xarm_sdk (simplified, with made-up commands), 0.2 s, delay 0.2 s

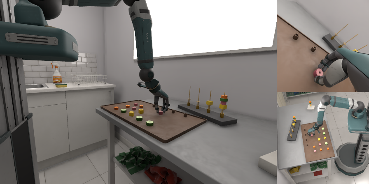R 578 79 32, 0 0 -100, 99 12 0, 23, tips 15 28 125, 24 66 126, 7 66 125. Base. Camera 185 -549 257, 37 92 -16, 93 -37 2
arm.set_servo_cartesian([578.2, 79.4, 32.2, 180.0, -0.1, 96.9])
arm.set_gripper_position(203)
arm.move_thumb(14.9, 28.1, 124.9)
arm.move_index(23.8, 65.9, 125.5)
arm.move_middle(6.5, 66.2, 125.2)
base.move(0.0, 0.0, 0.0)

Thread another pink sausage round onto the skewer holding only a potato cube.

arm.set_servo_cartesian([577.9, 80.3, 23.1, 179.8, -0.2, 96.9])
arm.set_gripper_position(35)
arm.move_thumb(15.8, 35.0, 123.1)
arm.move_index(23.9, 62.1, 124.8)
arm.move_middle(6.5, 63.2, 125.2)
